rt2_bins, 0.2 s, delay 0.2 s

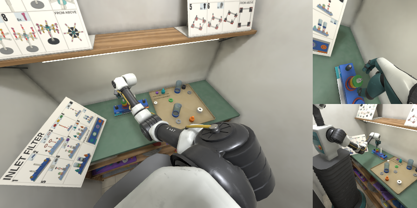R 637 -182 143, 0 0 -100, 93 37 0, 49, tips 15 15 124, 23 79 125, 6 79 125, -10 42 63, -21 39 58. Base. Head -38 50. Camera 54 -50 720, 50 -39 -77, -62 -79 0

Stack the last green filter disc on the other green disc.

0 113 95 133 128 128 128 124 128 128 128 128 128 128 128 128 128 128 127 128 128 128 128 128 128 128 128 128
